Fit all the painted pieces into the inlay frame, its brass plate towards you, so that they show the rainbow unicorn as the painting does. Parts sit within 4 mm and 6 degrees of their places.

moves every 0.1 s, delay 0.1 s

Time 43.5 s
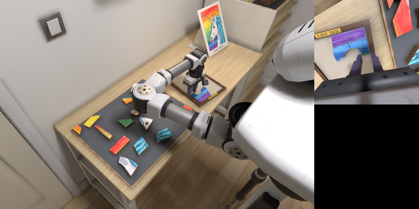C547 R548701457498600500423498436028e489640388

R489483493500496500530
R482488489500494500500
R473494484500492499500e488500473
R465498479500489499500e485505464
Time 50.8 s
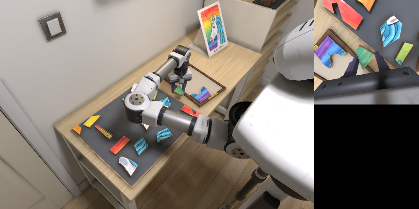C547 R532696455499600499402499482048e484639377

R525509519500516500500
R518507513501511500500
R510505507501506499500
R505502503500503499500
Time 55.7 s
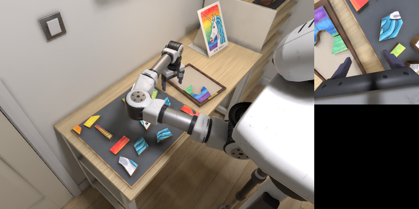C547 R519694461499600500419499441094e484638378

R457503494499464500500
R461505494499467501500
R467506495500472500500
R475506497500479500500
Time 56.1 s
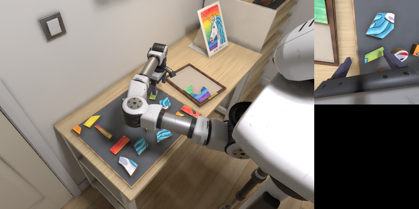C547 R502696459499600499457499410094e482639370

R481507498500485500500
R489505499500490501500
R494503499
R498501499500498500500
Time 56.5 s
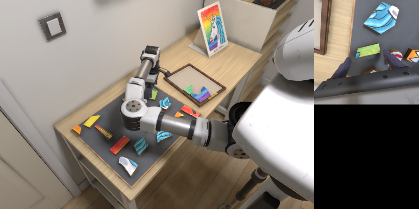C547 R496698458499600499476499403094e481640368

hold
R500500500
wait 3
R500501500
R500502500
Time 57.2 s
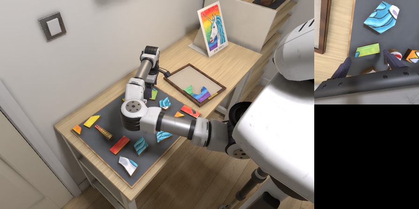C547 R495698458499600499476499403094e481640367

R500505500500501500500
R500507500
R500510500
R500511500
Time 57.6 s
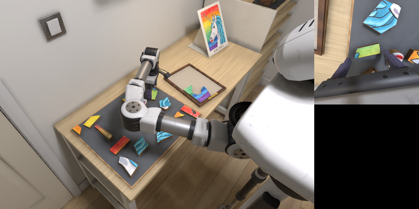C547 R495700458499600499476499403094e481641368

R500510500
R500508500
R500505500
R500503500
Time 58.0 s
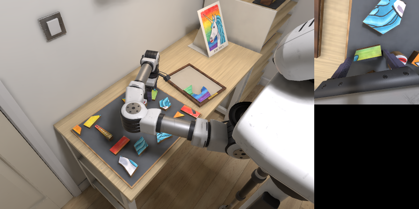C547 R495704458499600499476499403094e481642368

hold
hold
R500500500500500500460
R500500500500500500460
R500500500500500500460
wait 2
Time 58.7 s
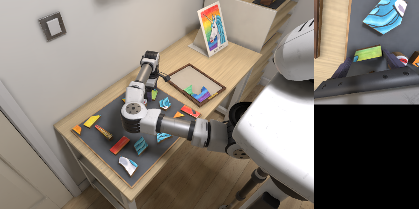C547 R495704458499600499476499403094e481643368

R500500500500500500460
R500500500500500500490
R500500500500500500490
R500500500500500500490
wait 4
R500498500
R500495500
R500488500
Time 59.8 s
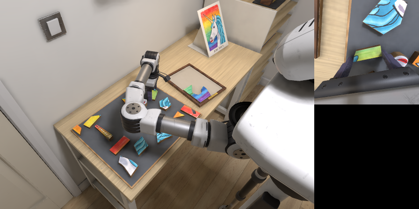C547 R495704458499600499476499403084e481643368

R501483500
R505480502500502500500
R511482504500504500500
R520488508500508500500
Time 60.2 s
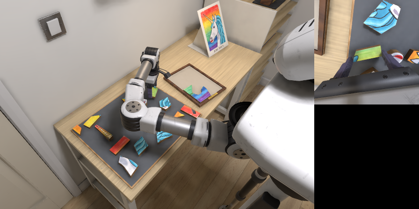C547 R496698458499600499475499403084e481640368

R530494512500512500500
R542498517500517500500
R552500522500520500500
R559502524500522500500e516504539
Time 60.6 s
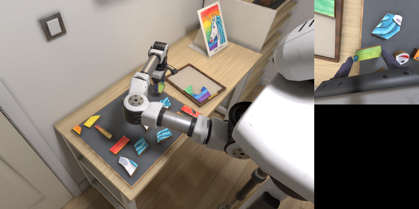C547 R507695462499600499460499409084e483638374

R560504524500523500500e519507541
R555507522500521500500e520505538
R546509519500518499500e518504531
R534510514500513499500e515506524
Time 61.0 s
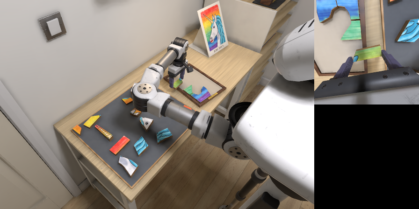C547 R531696472499600499433498425084e491639391

R523508510500509500500
R513506505500505500500
R507502503501503500500
hold
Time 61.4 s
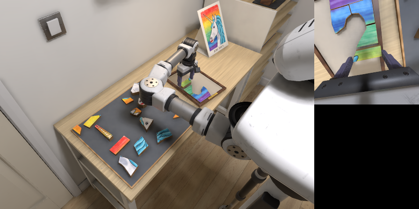C547 R542700476499600499423498436084e495641398

hold
hold
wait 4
R500501500499500500500
R500502499
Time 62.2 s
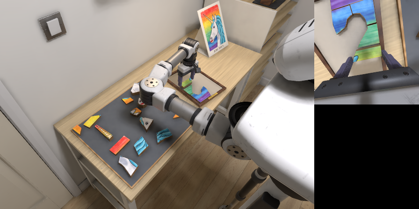C547 R542700477499600500423499437084e496641398

R500502499499500500500
R500502500
R500503500
R500504500
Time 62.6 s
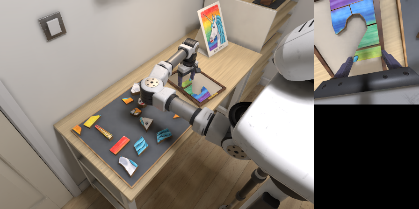C547 R542701476499600498423498437084e496641399

R500504500
R501504500501500500500
R501504500
R500504499
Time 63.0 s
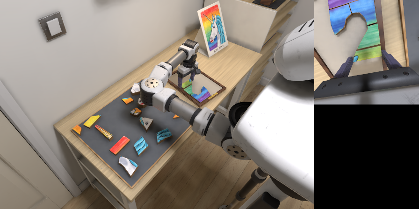C547 R543702476499600499423499437084e496642399

R500503499
R500503499500500501500
R500503499
R500503500
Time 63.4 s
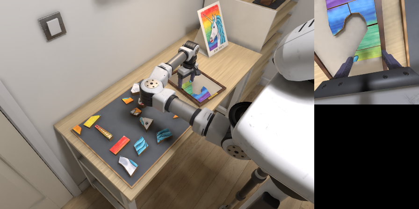C547 R543704476498600499423498437084e496643398

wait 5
R499501500500500500514
R499501500500500500504
hold
hold
hold
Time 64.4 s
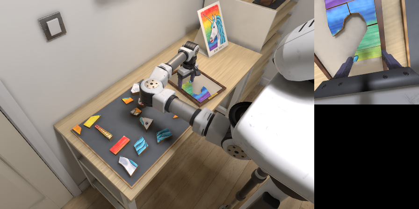C547 R543704476499600499422499437084e495643398

hold
hold
hold
R501498500
R501497500
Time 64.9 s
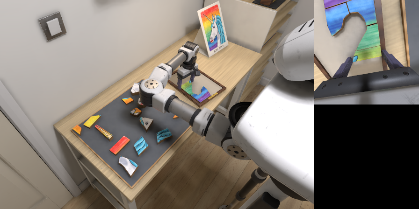C547 R542704476498600499423498437088e495643398

R500492500
R500486500
R498481499500498500500
R495480497500496500500
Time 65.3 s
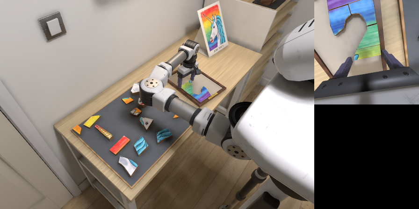C547 R543701476498600499423498437088e495641398

R488483493500492500460
R481490489500487500460
R473495484500481500460
R465499480500475500500
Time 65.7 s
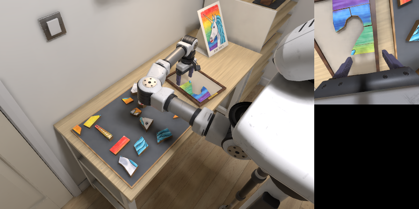C547 R538695473498600500430498428088e493638394

R457500476500469500500
R451500472500465500464
R448500470500463500500
R447500469500462500500
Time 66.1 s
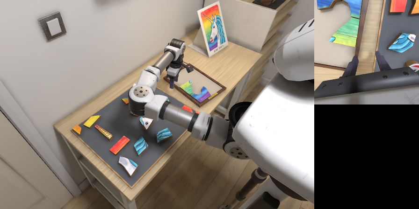C547 R521694464498600500465499406048e486637380

R446500469500461500500e487502456
R445500469500461500500
R446500469500461500500
R446500469500462500500
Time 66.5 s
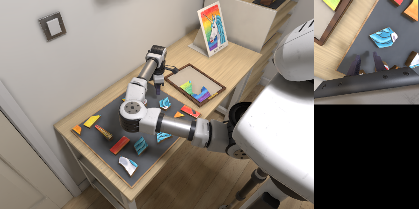C547 R499694451499600499519500402037e480637362

R446500469500462500500
R446501469500461500500
R446500469499461500500
R446500469499461500500
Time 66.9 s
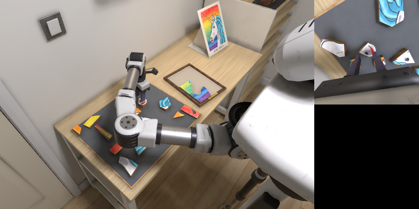C547 R477694439499600499568500426037e478637347

R446500469500462501500
R446501469500462501500
R446500469500462501500
R446500469500461500500
